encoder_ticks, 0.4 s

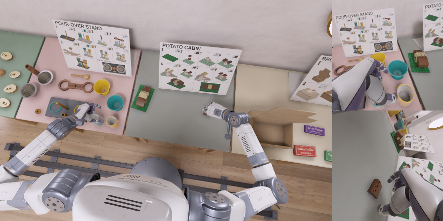R joints 17 55 -35 96 83 -45 -81, 523 -284 856, 44 -5 -90, 11 99 0, 45, tips 15 6 124, 15 88 125, 6 44 74, -10 40 66, -21 39 59. L joints -50 66 22 130 48 -32 58, 387 320 944, 10 -48 -87, -98 -21 0, 40, tips 15 -9 124, 15 -84 126, 6 -44 74, -10 -40 66, -21 -40 59. Torso joints 784. Base. Camera 198 -68 1904, 26 4 -96, 15 -99 0
2246,2672,1654,3143,2990,1532,1127,45,15,6,124,15,88,125,6,44,74,-10,40,66,-21,39,59,1479,2804,2293,3522,2591,1684,2705,40,15,-9,124,15,-84,126,6,-44,74,-10,-40,66,-21,-40,59,784,0,0,2048

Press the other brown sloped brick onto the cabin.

2246,2673,1654,3144,2989,1532,1130,46,15,6,124,15,88,125,6,44,74,-10,40,66,-21,39,59,1298,2832,2485,3452,3021,1734,2243,39,16,-9,124,16,-84,126,6,-44,74,-10,-41,65,-21,-40,60,783,0,0,2048
